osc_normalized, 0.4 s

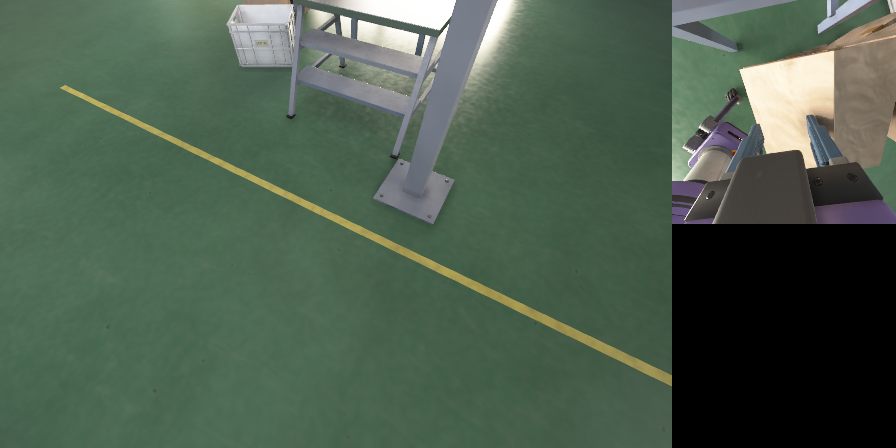R 536 47 791, 8 -5 -100, 81 -57 10, 62. Base. Camera 4478 208 1442, -53 2 -85, 7 100 -3

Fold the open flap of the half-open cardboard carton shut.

[0.103, -0.064, -0.200, 0.107, 0.156, -0.001, -0.32, 0.000, 0.000, 0.000]
